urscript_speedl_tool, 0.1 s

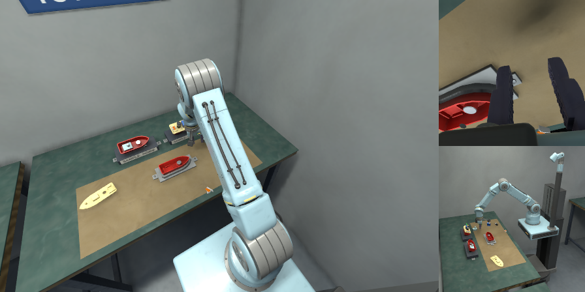R -124 647 618, 0 100 1, 97 0 23, 32. Base. Camera 714, 0 74 67, 100 0 0

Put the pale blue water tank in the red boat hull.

speedl(in_tool([0.086, 0.086, 0.006, -0.04, -0.01, 0.30]), a=5)
rq_move(140)
set_base([0.000, 0.000, 0.00])
